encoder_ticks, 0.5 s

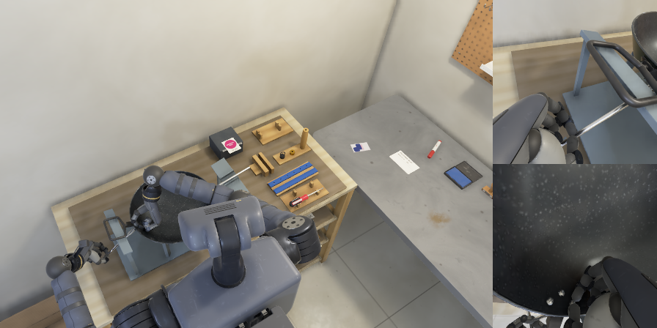R joints 54 0 -52 66 72 -96 156, 516 124 180, -8 87 -49, -43 -47 -77, 0, tips 17 35 106, 19 55 107, 6 45 63, -10 42 56, -22 42 51. L joints 11 28 0 92 62 -78 12, 506 246 105, -25 -61 -75, -97 11 23, 0, tips 16 -42 105, 19 -56 107, 7 -45 63, -10 -43 56, -22 -41 51. Torso joints 773. Base. Camera -297 180 1478, 52 -33 -78, -51 -86 2
2666,2050,1455,2794,2872,958,3826,0,17,35,106,19,55,107,6,45,63,-10,42,56,-22,42,51,2177,2371,2051,3096,2758,1160,2189,0,16,-42,105,19,-56,107,7,-45,63,-10,-43,56,-22,-41,51,773,0,0,2048

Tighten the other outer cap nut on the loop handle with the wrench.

2666,2047,1454,2792,2872,960,3825,0,18,40,103,19,51,106,6,45,63,-11,42,57,-21,41,52,2021,2307,2126,3229,2681,1392,2140,1,19,-63,88,27,-26,76,7,-45,63,-11,-42,56,-21,-41,52,773,0,0,2048
